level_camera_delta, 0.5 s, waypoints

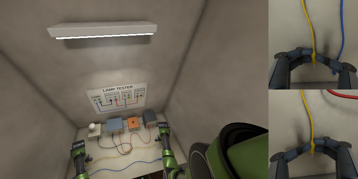R 261 969 289, 0 100 6, -24 -6 97, 4, tips 0 -13 127, 12 9 130, -12 8 130. L -403 969 125, -2 100 0, 7 0 -100, 5, tips 0 13 127, 12 -9 129, -12 -9 130. Base. Camera 1843, 0 68 73, 100 0 0

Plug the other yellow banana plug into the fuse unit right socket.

R495479509506487500496t500508496i500495498m500493496 L522476511509517502495t500493496i500506497m500507497 B500500500
